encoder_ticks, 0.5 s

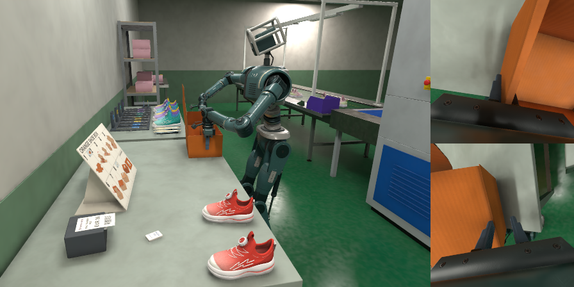R joints 87 77 -115 108 -61 42 11, 399 -271 122, 14 59 -79, 1 -80 -60, 35. L joints 46 29 -67 104 -128 97 64, 407 104 65, 3 0 -100, -1 -100 0, 6. Torso joints 480. Base. Camera 616 1682 587, -15 -94 -30, -99 16 1
3034,2925,744,3280,1349,2524,2174,35,2576,2383,1291,3232,595,3147,2773,6,480,0,0,2048

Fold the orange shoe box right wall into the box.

3132,2814,694,3405,1106,2497,2548,70,2573,2383,1292,3233,590,3145,2784,0,480,0,0,2048
